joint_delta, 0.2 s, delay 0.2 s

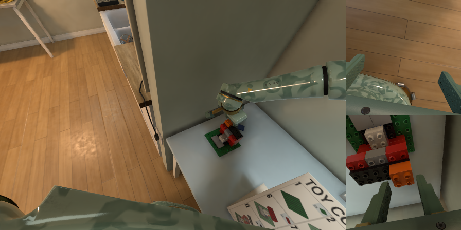R joints 103 20 -129 95 -130 82 -67, 515 -190 865, 23 -33 -91, 82 57 0, 39. L joints -38 2 -1 74 -10 -52 -21, -59 315 513, -20 30 -93, 84 55 0, 110. Torso joints 335. Base. Camera 140 12 1361, 58 10 -81, 16 -99 0

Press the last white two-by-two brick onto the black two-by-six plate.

R514504502509508507493500 L500500500499500500500500 B500500500
